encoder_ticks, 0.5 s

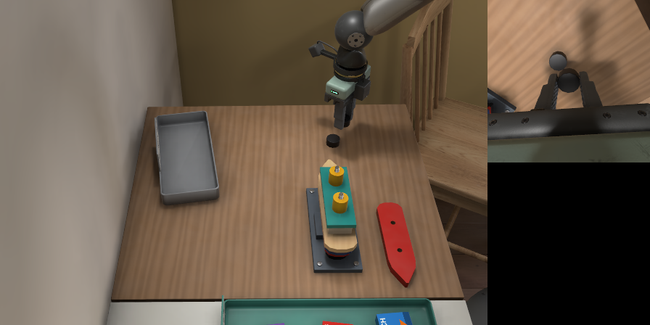R joints 47 43 33 96 -28 50 -145, 545 -217 67, 0 1 -100, -60 -80 0, 29. Torso joints 467. Base. Camera 743 828 929, 2 -72 -69, -100 -1 -2
2581,2535,2425,3138,1724,2620,393,29,467,0,0,2048

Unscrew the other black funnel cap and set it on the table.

2591,2596,2363,3110,1720,2570,464,0,467,0,0,2048
